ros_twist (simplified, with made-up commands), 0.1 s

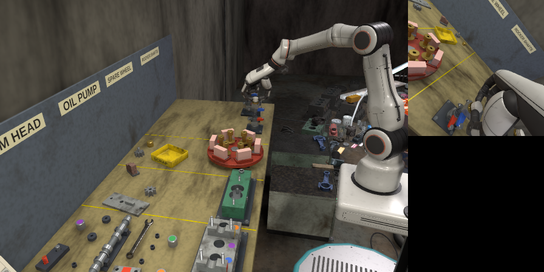R 613 -311 161, 4 -15 -99, 97 26 0, 8, tips 24 46 153, 25 89 157, 9 62 93, -14 58 83, -30 58 75. Camera 247 1145 737, 37 -81 -46, -92 -39 -4

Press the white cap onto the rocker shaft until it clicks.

twist: {linear: {x: 0.000, y: 0.000, z: 0.000}, angular: {x: 0.00, y: 0.00, z: 0.00}}
gripper: {position: 0.000}
thumb: {thumb_x: 0.000, thumb_y: 0.019, thumb_z: -0.008}
index: {index_x: 0.010, index_y: -0.011, index_z: -0.008}
middle: {middle_x: 0.000, middle_y: 0.000, middle_z: 0.000}
ring: {ring_x: 0.000, ring_y: 0.000, ring_z: 0.000}
little: {little_x: 0.000, little_y: 0.000, little_z: 0.000}
